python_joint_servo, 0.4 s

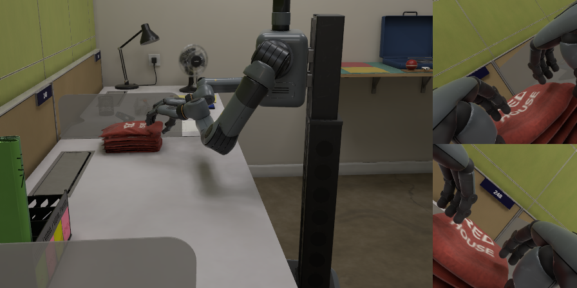R joints -12 55 -5 116 -163 23 -144, 552 -273 855, 57 6 -82, 81 11 57, 47, tips 17 15 124, 26 78 125, 6 79 125, -15 79 121. L joints 30 13 -69 92 -38 -59 86, 536 -152 856, 53 -23 -82, -80 18 -57, 47, tips 17 -15 124, 26 -78 125, 6 -79 125, -15 -79 121. Torso joints 633. Base. Camera 65 1740 1364, 12 -95 -29, -99 -12 0
right.servo_j([-0.201, 0.957, -0.092, 2.025, -2.848, 0.401, -2.505])
right.gripper.move(0.047)
right.move_thumb(0.017, 0.015, 0.124)
right.move_index(0.026, 0.078, 0.125)
right.move_middle(0.006, 0.079, 0.125)
right.move_ring(-0.015, 0.079, 0.121)
left.servo_j([0.516, 0.225, -1.212, 1.603, -0.664, -1.027, 1.497])
left.gripper.move(0.047)
left.move_thumb(0.017, -0.015, 0.124)
left.move_index(0.026, -0.078, 0.125)
left.move_middle(0.006, -0.079, 0.125)
left.move_ring(-0.015, -0.079, 0.121)
torso.move(0.633)
base.move(0.000, 0.000, 0.000)

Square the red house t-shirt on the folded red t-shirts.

right.servo_j([-0.287, 1.029, 0.005, 2.162, -2.772, 0.517, -2.479])
right.gripper.move(0.058)
right.move_thumb(0.017, 0.010, 0.124)
right.move_index(0.027, 0.084, 0.125)
right.move_middle(0.006, 0.084, 0.124)
right.move_ring(-0.016, 0.084, 0.121)
left.servo_j([0.494, 0.231, -1.208, 1.760, -0.580, -1.155, 1.364])
left.gripper.move(0.058)
left.move_thumb(0.017, -0.010, 0.124)
left.move_index(0.027, -0.084, 0.125)
left.move_middle(0.006, -0.084, 0.124)
left.move_ring(-0.016, -0.083, 0.121)
